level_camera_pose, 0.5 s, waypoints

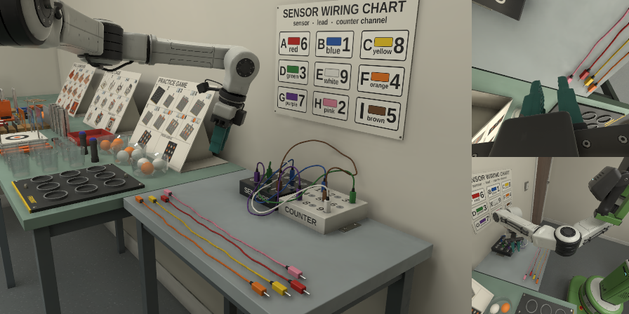R -50 278 1049, -29 95 10, -30 1 -95, 21. Base. Camera 418, 0 28 96, 100 0 0
R488570512471595510470501405021 B500500500

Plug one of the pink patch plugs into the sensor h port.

R463580513446568549434501425021
